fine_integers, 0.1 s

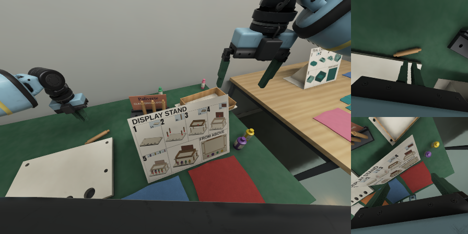R 458 -177 1193, 0 0 -100, 0 -100 0, 110. L 522 446 952, 0 -4 -100, 33 -94 4, 10. Base. Camera 161 2 1372, 67 1 -74, 2 -100 0
45805,-17709,119341,-31413,-10,7,11000,52163,44566,95226,30579,5231,-147,1000,0,0,0

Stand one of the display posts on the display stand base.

45760,-17713,119370,-31414,-10,6,11000,51955,44569,94438,29501,7260,-526,1500,-8,-5,1
